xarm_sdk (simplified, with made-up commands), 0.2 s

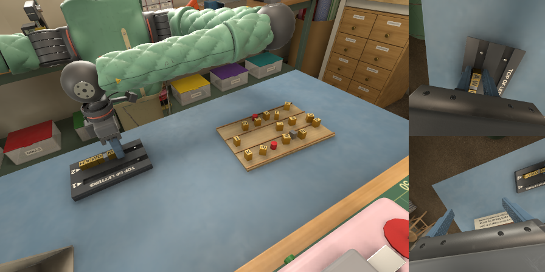R 632 -409 273, 0 0 -100, 0 100 0, 110. L 627 -68 36, 0 0 -100, 99 12 0, 26. Camera 1119 37 442, -72 22 -66, 36 93 -8
right.set_servo_cartesian([632.4, -409.5, 273.5, -180.0, -0.1, 180.0])
right.set_gripper_position(850)
left.set_servo_cartesian([627.4, -67.8, 35.8, -179.9, -0.1, 97.0])
left.set_gripper_position(202)

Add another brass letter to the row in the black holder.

right.set_servo_cartesian([632.6, -409.5, 273.3, -180.0, -0.1, 180.0])
left.set_servo_cartesian([628.0, -67.7, 42.3, -179.9, -0.1, 96.9])
left.set_gripper_position(248)
